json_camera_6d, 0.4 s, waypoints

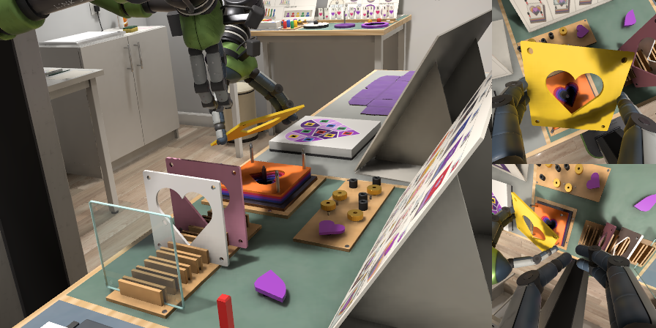R -38 -100 807, 17 81 56, -11 58 -81, 6, tips 0 -12 145, 12 11 146, -12 11 146. L 17 -67 954, 36 93 -7, -83 29 -48, 125, tips 0 72 146, 12 -71 146, -12 -71 146. Base. Camera 414, -8 -93 -36
{"right": {"position": [-0.038, -0.100, 0.807], "rotation": [0.979, -0.081, -0.187, -0.107, 0.577, -0.810], "gripper": 0.006, "thumb": [0.000, -0.012, 0.145], "index": [0.012, 0.011, 0.146], "middle": [-0.012, 0.011, 0.146]}, "left": {"position": [0.017, -0.067, 0.954], "rotation": [0.431, -0.232, -0.872, -0.826, 0.288, -0.485], "gripper": 0.125, "thumb": [0.000, 0.072, 0.146], "index": [0.012, -0.071, 0.146], "middle": [-0.012, -0.071, 0.146]}, "base": [0.000, 0.000, 0.000]}

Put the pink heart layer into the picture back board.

{"right": {"position": [-0.063, -0.057, 0.788], "rotation": [0.895, 0.085, -0.438, -0.439, 0.343, -0.831], "gripper": 0.007, "thumb": [0.000, -0.012, 0.145], "index": [0.012, 0.012, 0.146], "middle": [-0.012, 0.011, 0.146]}, "left": {"position": [0.026, -0.046, 0.973], "rotation": [0.792, 0.035, -0.610, -0.585, 0.331, -0.741], "gripper": 0.110, "thumb": [0.000, 0.036, 0.151], "index": [0.012, -0.042, 0.151], "middle": [-0.012, -0.042, 0.151]}, "base": [0.000, 0.000, 0.000]}
